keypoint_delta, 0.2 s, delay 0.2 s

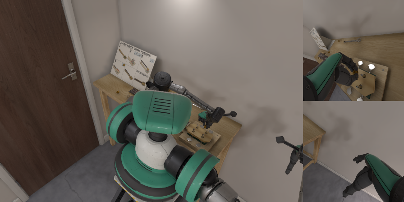R 619 804 513, 1 100 0, 67 0 74, 96, tips 15 -11 123, 24 105 124, 6 105 125, -10 40 66, -21 39 59. L 328 921 841, -1 100 0, 14 0 -99, 8, tips 15 -35 124, 24 -56 124, 6 -60 125, -10 -43 56, -22 -42 51. Base. Camera 1890, 0 65 76, 100 0 0

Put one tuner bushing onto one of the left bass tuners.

R499499500t500499500i500501500m500501500r500500500l500500500 L507500491500501508500501492t500486496i499504499m499511495r500500500l501501500 B500500500
